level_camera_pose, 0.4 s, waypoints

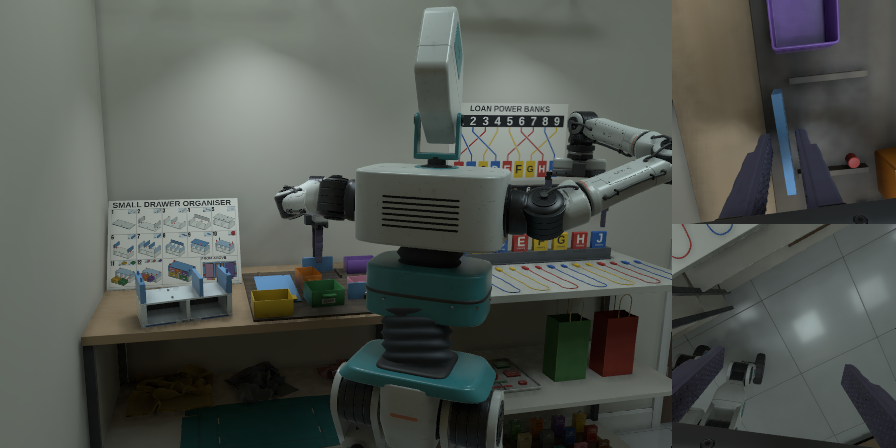R 646 278 1541, 0 100 0, 92 0 -39, 128. L -61 500 1982, 0 100 0, 26 0 -96, 26. Base. Camera 1416, 0 19 98, 100 -1 0
R661569635500600500592500461128 L485625746500600500526500404026 B500500500

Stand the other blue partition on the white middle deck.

L485628746500600500526500404026
